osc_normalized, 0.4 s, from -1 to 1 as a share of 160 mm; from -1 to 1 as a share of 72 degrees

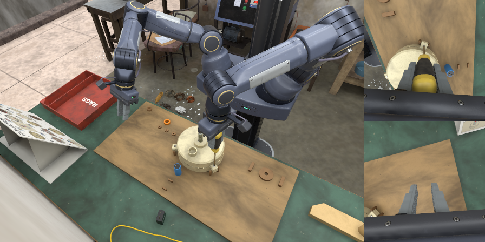R 570 -289 1046, 34 -6 -94, -17 -99 0, 24. L 515 81 1073, 0 0 -100, 96 -27 0, 29. Base. Camera 917 270 1673, -52 -41 -75, -56 83 -7

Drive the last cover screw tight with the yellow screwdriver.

[0.000, 0.000, 0.000, 0.000, 0.000, 0.000, 0.57, -0.009, -0.001, -0.043, -0.001, 0.002, -0.304, 1.00, 0.000, 0.000, 0.000]
